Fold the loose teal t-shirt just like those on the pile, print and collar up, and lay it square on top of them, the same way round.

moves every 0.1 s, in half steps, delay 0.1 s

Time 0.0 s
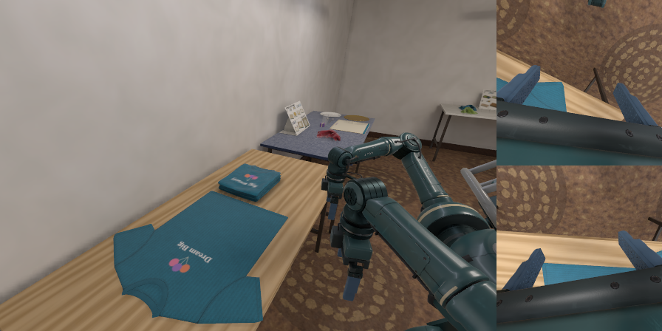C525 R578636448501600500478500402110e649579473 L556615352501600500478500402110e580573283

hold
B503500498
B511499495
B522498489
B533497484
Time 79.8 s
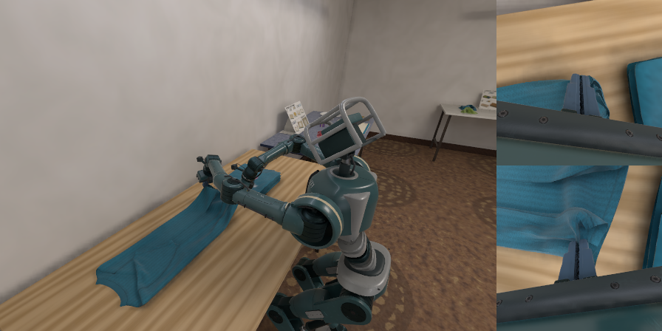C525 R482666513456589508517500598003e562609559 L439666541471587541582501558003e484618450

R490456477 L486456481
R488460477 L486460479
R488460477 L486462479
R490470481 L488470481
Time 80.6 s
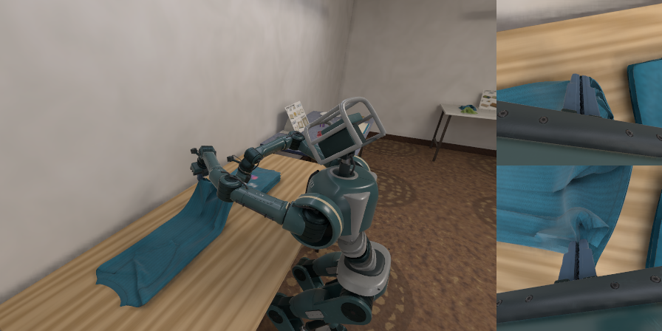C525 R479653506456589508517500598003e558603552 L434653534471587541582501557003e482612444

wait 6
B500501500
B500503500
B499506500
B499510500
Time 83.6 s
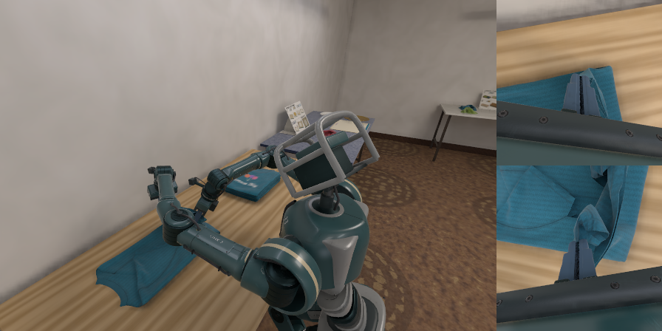C525 R446653449456589508517500598003e525603496 L401653478471587541582500558003e450612388

B498534500
B498532500
B497530500
B498527500
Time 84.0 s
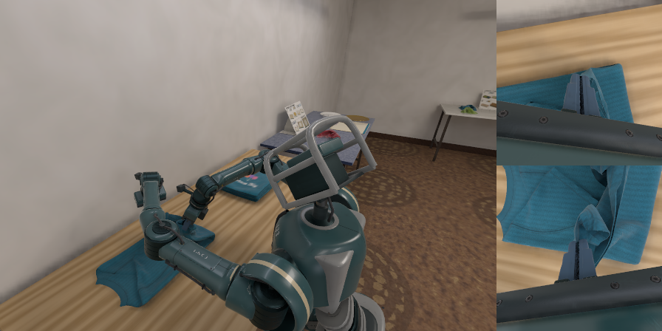C525 R438653436456589508517500598003e518603483 L394653465471587541582500558003e442612375

B498525500
B498522500
B498519500
B499516500
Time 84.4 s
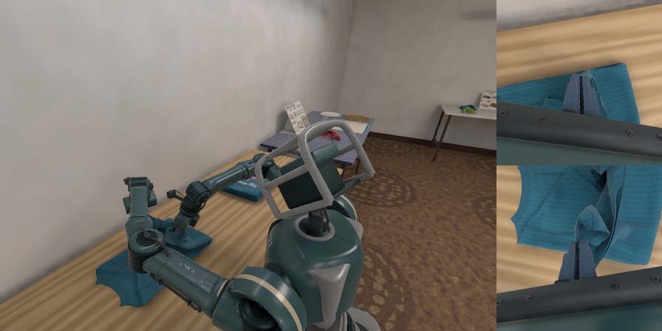C525 R433653426456589508517500598003e512603473 L388653455471587541582500558003e437612365

B499513500
B499509500
B500506500
hold
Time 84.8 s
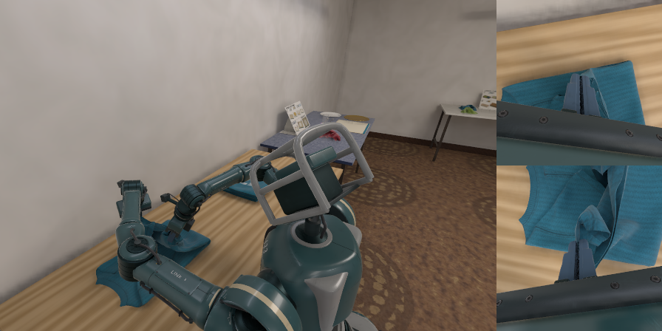C525 R430653421456589508517500598003e509603468 L385653450471587541582500558003e434612360

hold
hold
hold
hold
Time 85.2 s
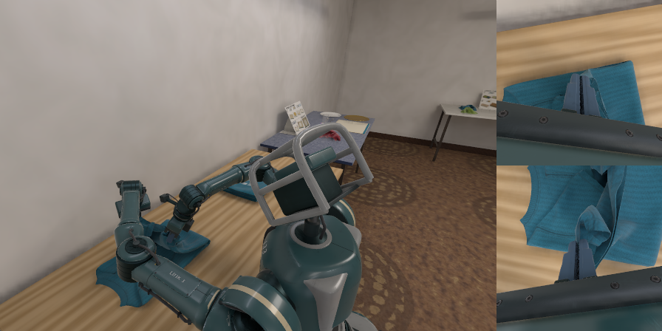C525 R430653421455589508517500598003e509603468 L385653450471587541582501558003e433612360

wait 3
R495506491 L495506491
R492514483 L489514485
R486520475 L482520476
R485522470 L481524472
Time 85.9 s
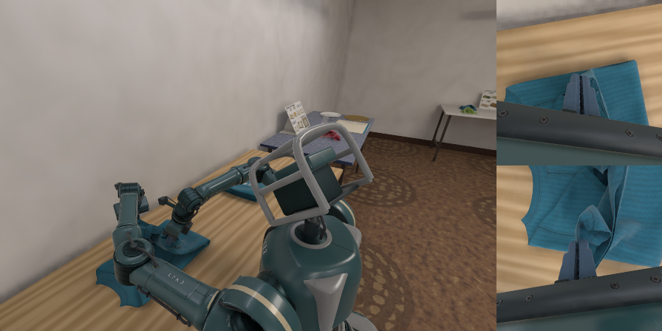C525 R428655418456589508517500598003e508603466 L384655447471587541582500558003e432613358

R485524468 L479524472
R485524468 L481524472
R485524468 L480526474
R485524470 L481526472
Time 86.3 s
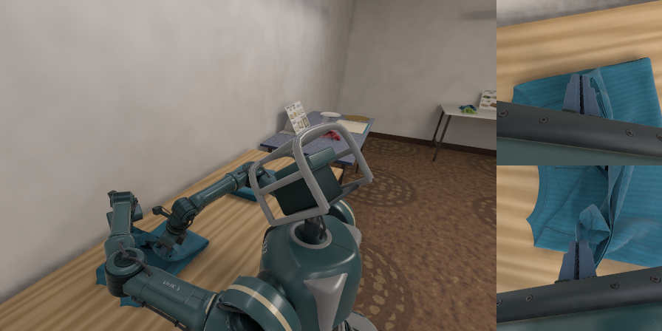C525 R425661412456589508517500598003e503606461 L379660441471587541582501558003e430615353

R485526472 L480524474
R485526472 L480524474
R487524471 L480526474
R487524471 L482526474
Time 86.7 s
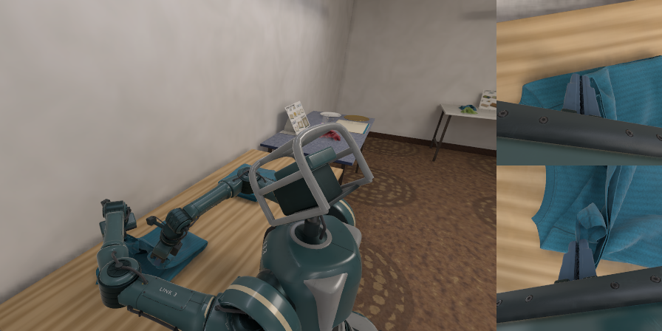C525 R422666405456589508518500598003e499609455 L375666435471587541582500558003e428618348

R487526473 L482526476
R487528473 L480526476
R487526473 L482526476
R488524475 L484524476
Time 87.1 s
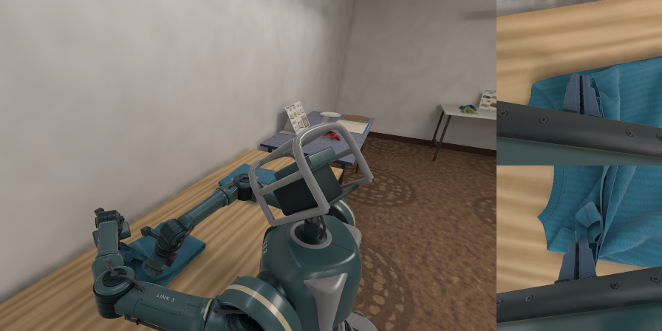C525 R419672399456589508517500598003e496613449 L371672430471587541582501558003e427621345

R490522477 L486524481
R490522479 L488522483
R492520483 L487520485
R493518485 L489518485
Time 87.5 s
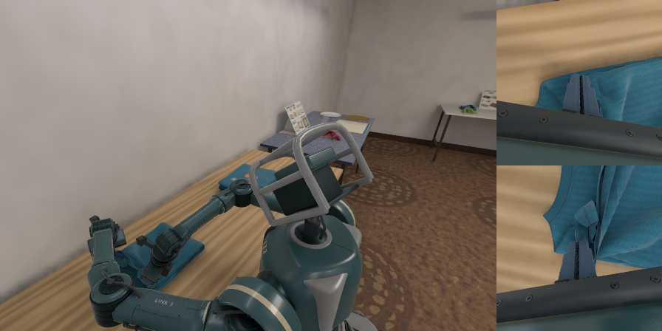C525 R416677394456589508517500598003e493616444 L368677426471587541582500558003e426624342

R493514487 L493516487
R495514487 L493514489
R497510492 L495510493
R496506496 L496506496
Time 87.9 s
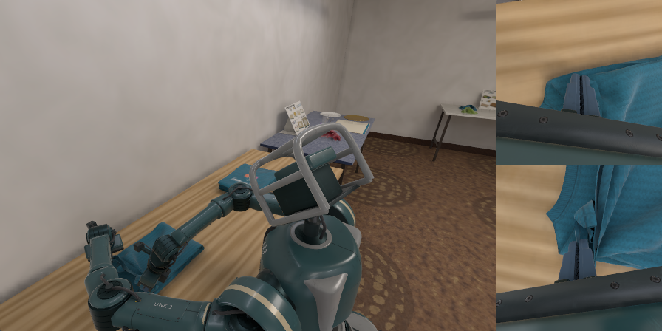C525 R415680392456589508517500598003e492618440 L366680423471587541582501558003e426626340

R498502498
hold
hold
R500500500
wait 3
R500500500500500500512 L500500500500500500513
hold
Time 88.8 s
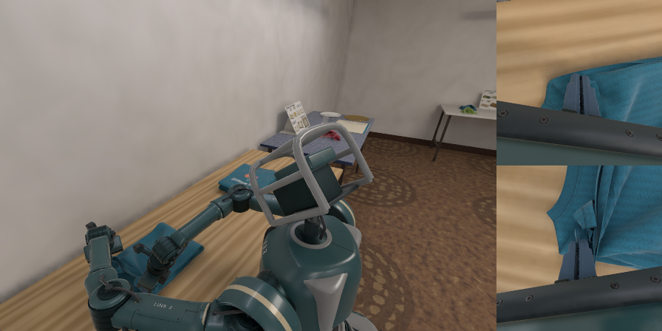C525 R415681391455589508517500598003e492619439 L366681423471587541582500558003e426626340

hold
hold
R498500498 L498500498
R495498491500498500500 L495498491
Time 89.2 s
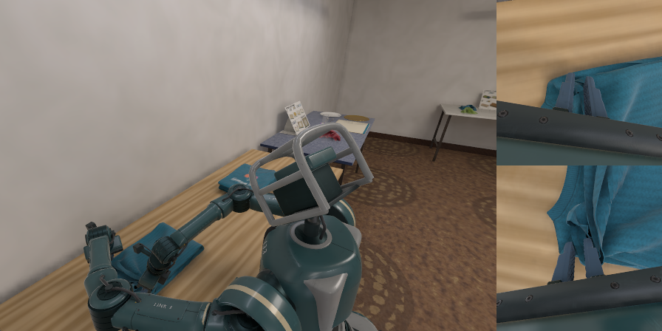C525 R415681391455589508517500598015e492619439 L366681423471587541582500558016e426626340

R493496485500498502500 L491496485
R492492483500496502503 L490492483
R492488483500496502500 L492488483500502500503
R493484485500496502500 L491484485
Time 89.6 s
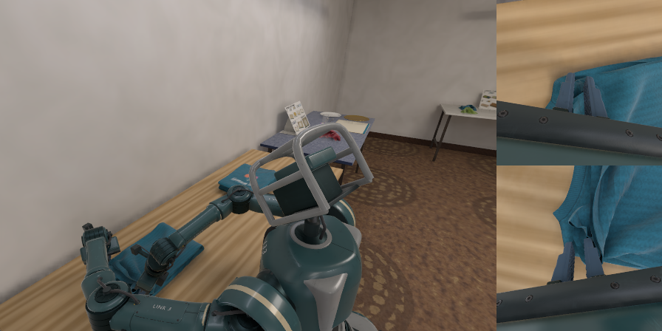C525 R413680389455589507516500599018e491619437 L364680420471587541582501558016e426626338

R495476489502496504503 L493478487500500498506
R495468491502496504500 L495468487
R499460492500496504500 L497460492
R500456496 L498456496500498500500
